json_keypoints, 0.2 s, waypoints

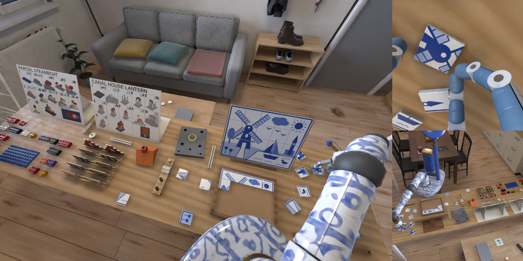R 682 -44 34, 0 0 -100, 59 -81 0, 40, tips 0 -71 147, 6 2 145, -7 2 146. Base. Head 45 54. Camera -8 203 790, 42 42 -81, 71 -71 0
{"arm": {"points": [681.8, -44.5, 154.1, 664.2, -20.1, 34.2, 699.5, -68.5, 34.1], "thumb": [0.0, -70.9, 146.7], "index": [5.9, 1.5, 144.8], "middle": [-6.6, 1.9, 145.8]}, "base": [0.0, 0.0, 0.000], "head": [0.785, 0.936]}

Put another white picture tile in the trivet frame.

{"arm": {"points": [686.1, -45.9, 141.8, 672.0, -26.6, 22.0, 698.8, -63.2, 21.6], "thumb": [0.0, -71.7, 146.6], "index": [1.9, 1.0, 143.0], "middle": [-2.0, 1.4, 143.9]}, "base": [0.1, -0.1, 0.000]}
